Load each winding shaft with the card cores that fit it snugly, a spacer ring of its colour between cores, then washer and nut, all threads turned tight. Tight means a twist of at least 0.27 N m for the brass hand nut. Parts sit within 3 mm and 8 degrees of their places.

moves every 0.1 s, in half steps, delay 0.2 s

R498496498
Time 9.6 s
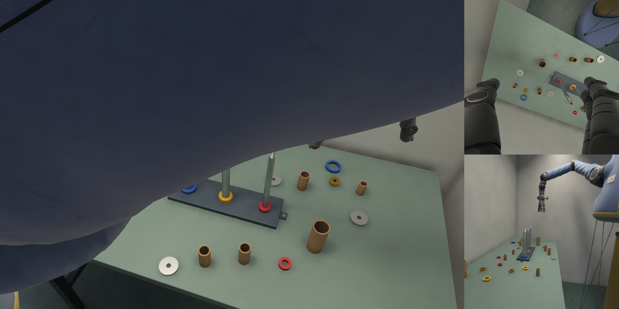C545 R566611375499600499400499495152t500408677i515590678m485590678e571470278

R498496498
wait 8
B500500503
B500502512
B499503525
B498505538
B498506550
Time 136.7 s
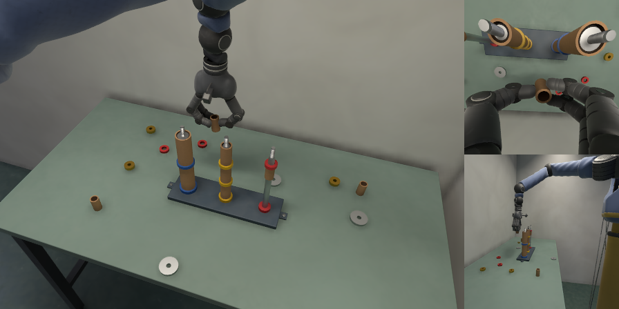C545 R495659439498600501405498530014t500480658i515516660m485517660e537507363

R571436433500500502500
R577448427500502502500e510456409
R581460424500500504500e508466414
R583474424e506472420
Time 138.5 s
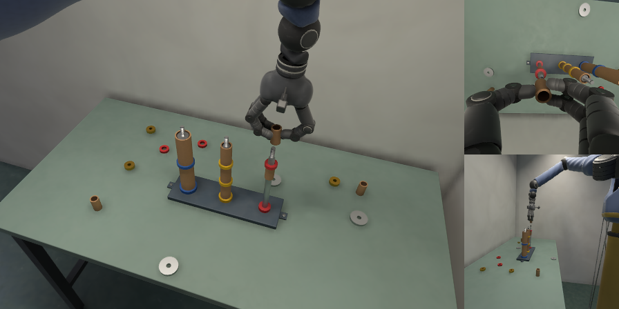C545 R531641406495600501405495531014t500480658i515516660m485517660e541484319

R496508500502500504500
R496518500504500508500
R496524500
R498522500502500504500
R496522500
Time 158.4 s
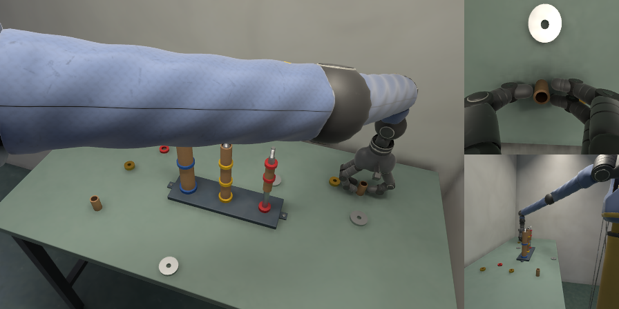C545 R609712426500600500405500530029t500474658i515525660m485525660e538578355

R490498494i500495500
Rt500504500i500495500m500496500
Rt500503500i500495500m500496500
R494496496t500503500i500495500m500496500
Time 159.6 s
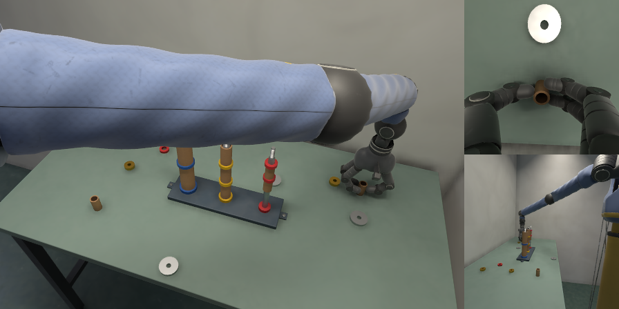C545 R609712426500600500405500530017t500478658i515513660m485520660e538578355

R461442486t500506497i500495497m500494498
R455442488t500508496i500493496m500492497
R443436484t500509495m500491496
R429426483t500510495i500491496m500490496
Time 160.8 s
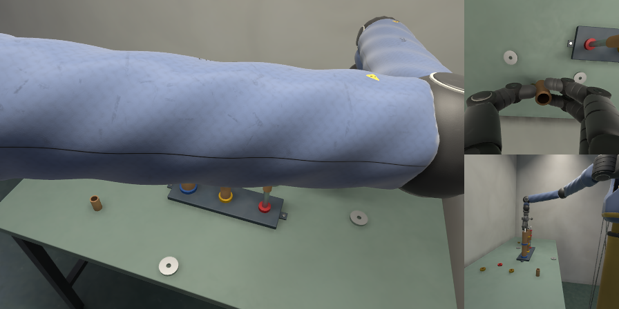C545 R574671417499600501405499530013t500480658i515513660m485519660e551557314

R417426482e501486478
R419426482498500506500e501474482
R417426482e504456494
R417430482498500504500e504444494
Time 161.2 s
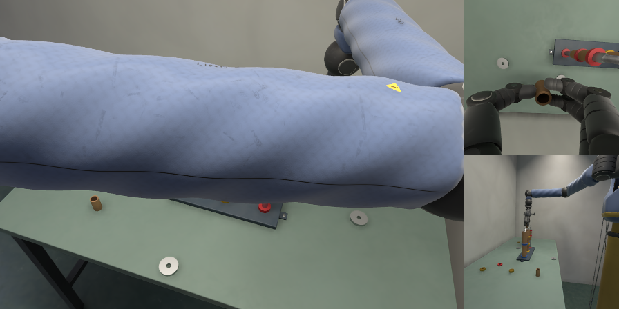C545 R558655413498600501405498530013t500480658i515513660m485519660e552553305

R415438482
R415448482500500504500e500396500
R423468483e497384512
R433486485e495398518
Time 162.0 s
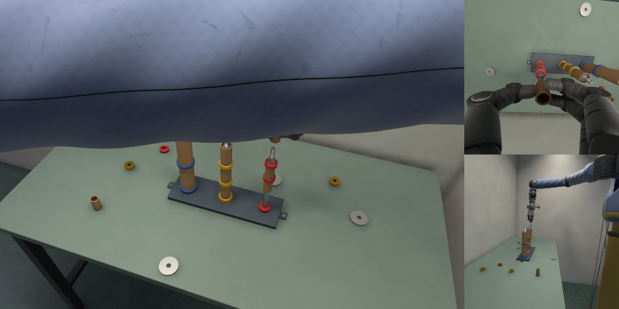C545 R531640407496600501405496530013t500480658i515513660m485519660e552524302

R496498498
hold
hold
R496498502
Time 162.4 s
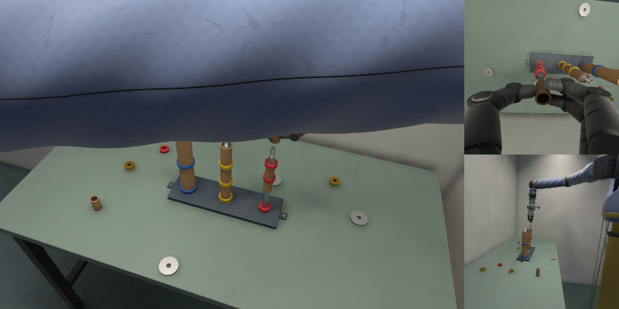C545 R531640406495600501405495530013t500480658i515513660m485519660e552524302

R498500502
hold
hold
hold
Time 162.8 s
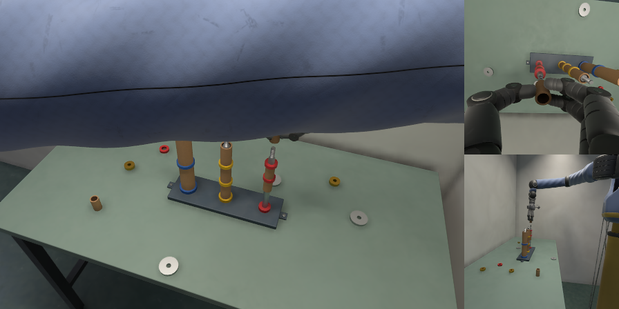C545 R531640407495600501405495530013t500480658i515513660m485519660e552524302

R496510498502500502500e498488508
R496522496504500502500e496476510
R496526496t500509496m500490494e498486510
R496520498t500510496i500493497m500489494e500500510
R498522500t500509496e502514510
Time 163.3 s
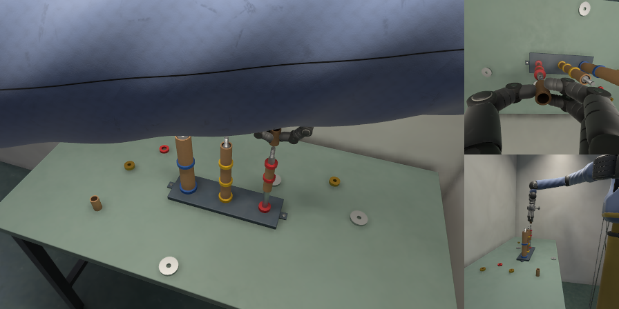C545 R531643406494600502405494530013t500480658i515513660m485519660e551521302

R498522502t500508496i500494497m500490494
R496524500
R496524500
R496524498
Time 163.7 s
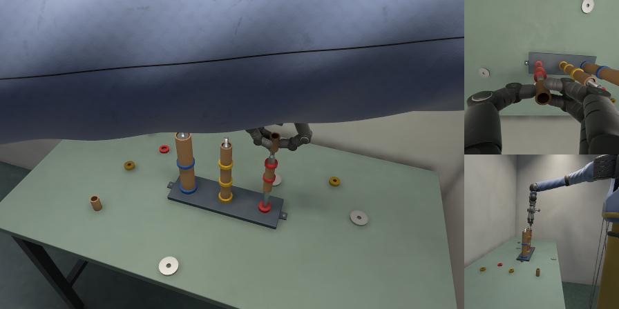C545 R531648406494600503405494530013t500480658i515513660m485519660e551522303

R496526498
R498528500
R498532500
R496540500e503530516
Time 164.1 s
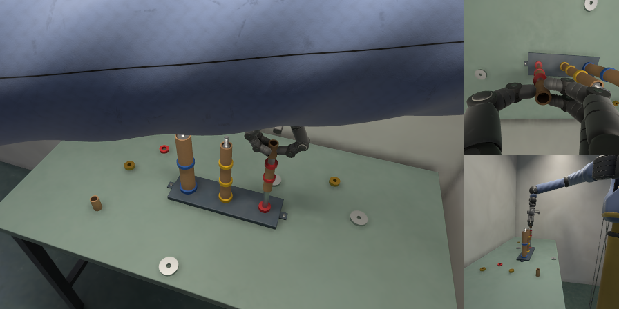C545 R531654406494600503405494530013t500480658i515513660m485519660e552524304

R496548500t500510496i500493497m500488494e503536518
R498554500t500511495m500488494e503538518
R498558500t500512495i500492497m500487494
R496558500
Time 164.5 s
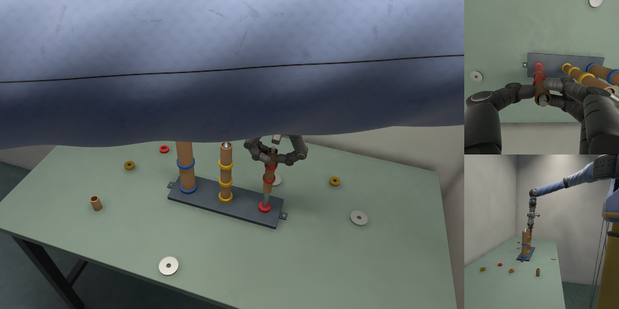C545 R531661406494600503405493530014t500480658i515512659m485519659e552528306

R496550500
R496534500
hold
R496508500
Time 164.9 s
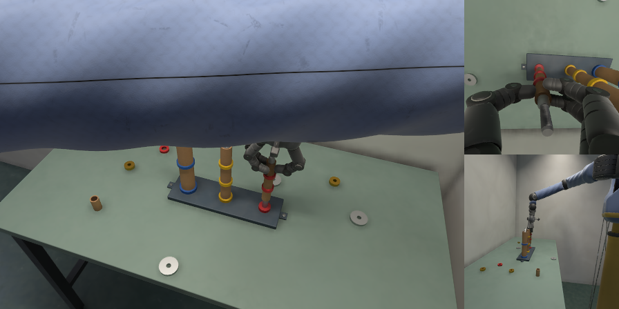C545 R531671406494600503405494530013t500480657i515511659m485520659e552533309

hold
hold
hold
hold
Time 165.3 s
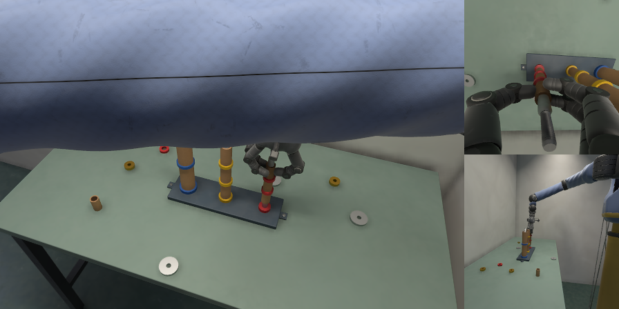C545 R531673406494600503405494530013t500480658i515511659m485520659e552533309

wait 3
Ri500494497m500486492
hold
Rt500506498i500497499m500492496
R496500500t500501500i500499500m500499500
R496498500t500499500i500501500m500501500
Rt500497500i500502500m500503500
Rt500496500i500504500m500504500
Rt500492501i500511500m500508500
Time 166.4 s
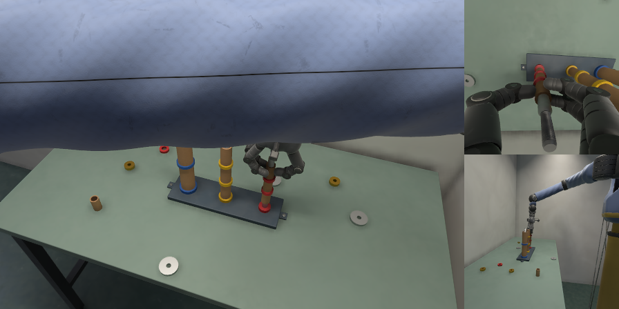C545 R531673406494600503405494530014t500480658i515512660m485520659e552533309

Rt500490501i500518500m500509500
R496496500t500494501m500505501
R496484500i500507500
R496462500i500501501
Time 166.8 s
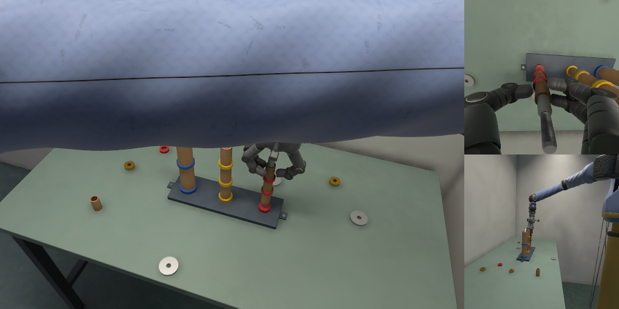C545 R531673406494600503405494530030t500472658i515522659m485527659e552533309

R498434500e499482488
R498408500
R490394504
R477396515e496460506
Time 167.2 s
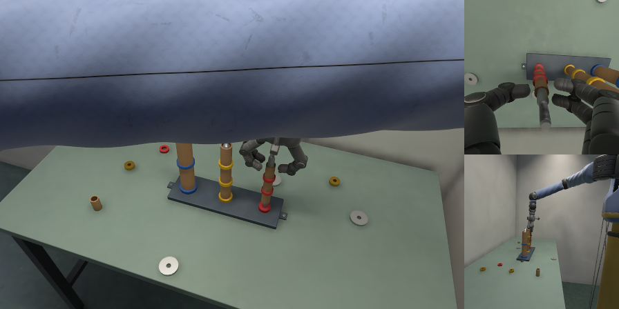C545 R531666406494600503405494530037t500470659i515529660m485529660e552530307

R455418534e497478532
R430452555e499496564
R411482570e496510596
R403502572498500498500e495520606
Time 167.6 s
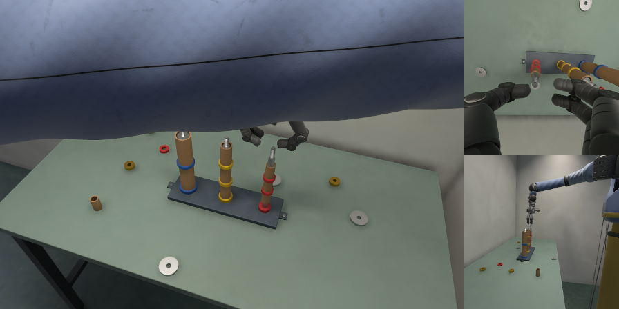C545 R527646409495600503405494530037t500470659i515529660m485529660e551522306

R405514570e491526609
R409526566e485528611
R413538562e481530609
R417550560500500498500e477532611
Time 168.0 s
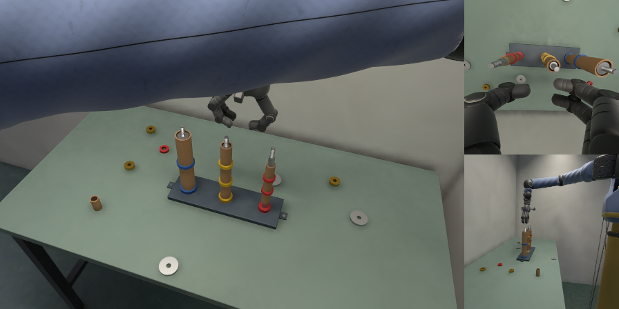C545 R509646424495600502405495530037t500470659i515529660m485529660e551525325

R420560558e471530611
R422566557e465528612
R426570553500500500500e461530608
R426570553e458530602
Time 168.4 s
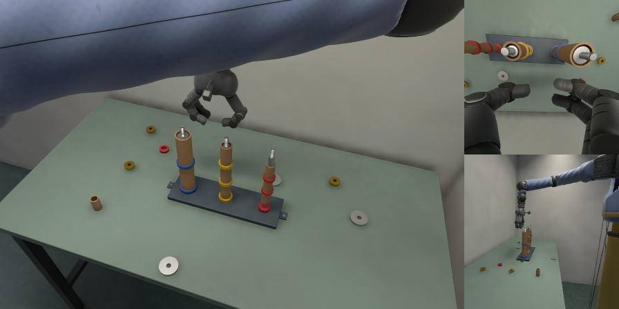C545 R491656436496600502405496530037t500470659i515529660m485529660e546530348

R428570551
R428570549500500498500
R428568551
R426570551
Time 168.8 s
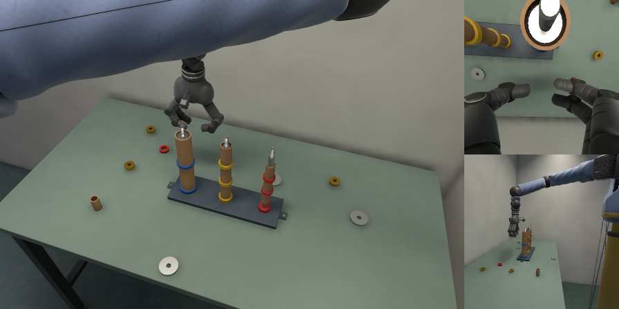C545 R476672448497600501405497530037t500470659i515529660m485529660e538536369

R430570551
R430570549
R432572547
R436576543500500498500
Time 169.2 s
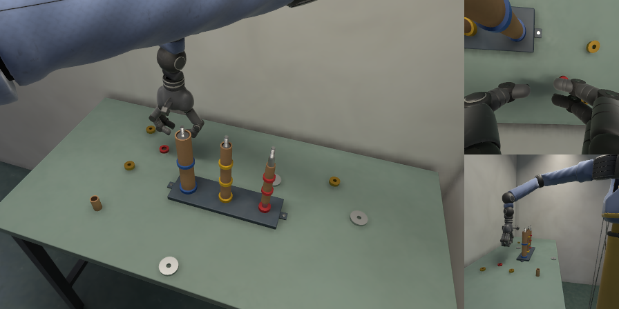C545 R462687459498600500405498530037t500470659i515529660m485529660e524540391

R448572536
R465560524502500500500e440522557
R484540511
R494516502
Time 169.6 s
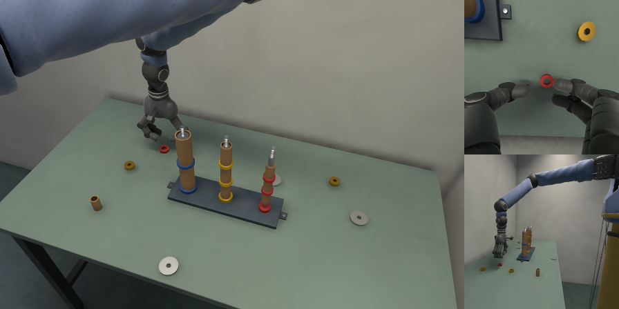C545 R448704469499600499405499531037t500470659i515529660m485529660e508547408

hold
hold
hold
hold
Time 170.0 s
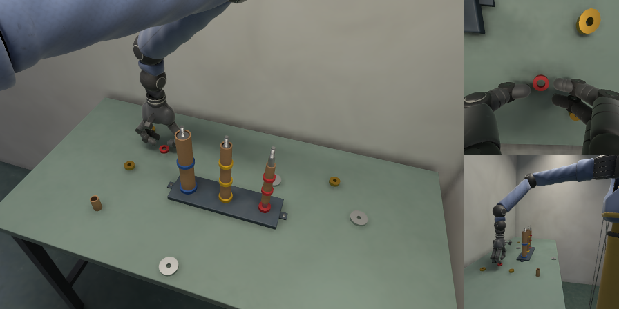C545 R446710471498600500405498531037t500470659i515529660m485529660e504548412

R500496498
R504496496
R506494496
hold
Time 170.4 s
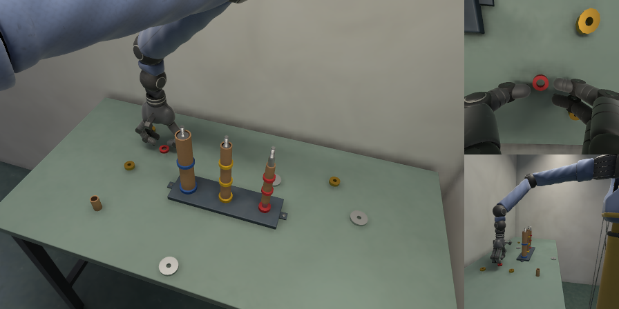C545 R446709471498600500405498531037t500470659i515529660m485529660e504548412

hold
hold
R500512498
R500526496
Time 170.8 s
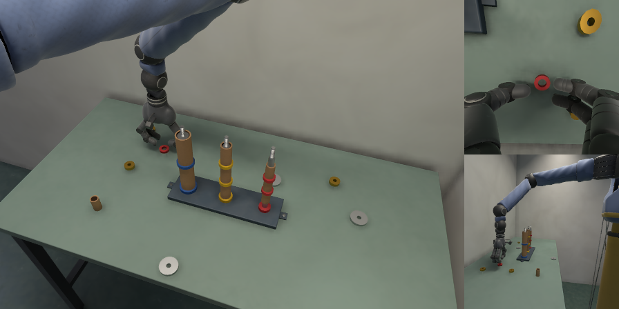C545 R447709470498600500405498531037t500470659i515529660m485529660e505548412

R500530496
R498524498
R500520496
R500516496
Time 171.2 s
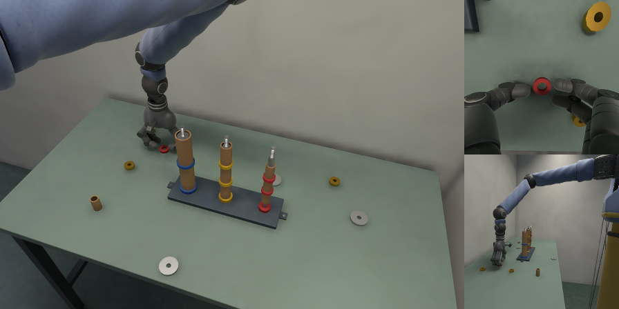C545 R447715470498600500405498531037t500470659i515529660m485529660e502549413

R500510498
hold
hold
Rt500504500i500496500m500496500
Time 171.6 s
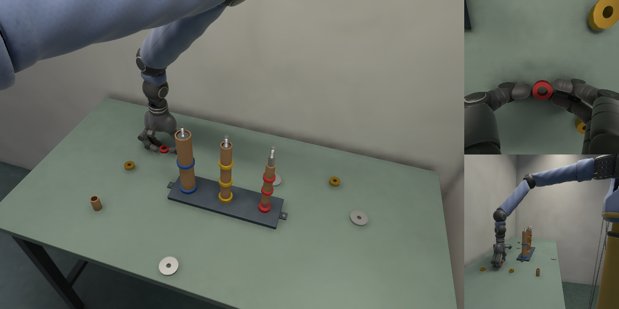C545 R447718470498600500405498531037t500470658i515529660m485529660e500551415

R500500496t500505500i500495500m500495500
Ri500495500m500495500
R500500496i500495500m500495500
Rt500499500i500495500m500495500
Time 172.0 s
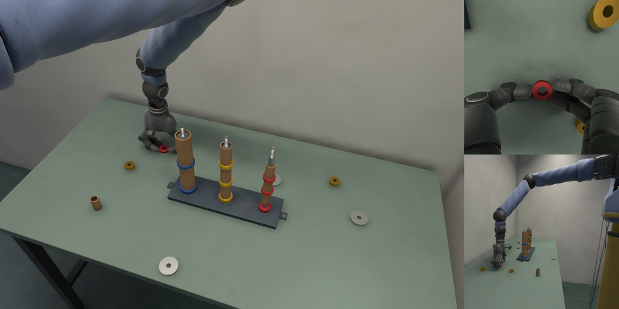C545 R447718470498600500405498531030t500473658i515525660m485525660e500551415

Rt500498500i500500501m500499500
R502500496t500500499i500500499
Rt500503499i500499499m500499499
R502500496
R502496496t500504499i500497499m500497499
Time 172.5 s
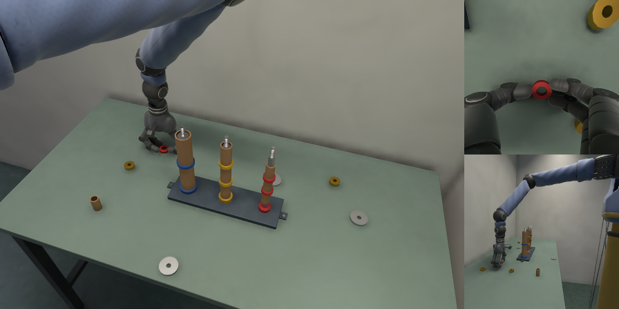C545 R447718470498600500405498531028t500473658i515522660m485522660e500551415

R502476496t500504500
R506452492
R517424483i500496499m500496499
R531406473
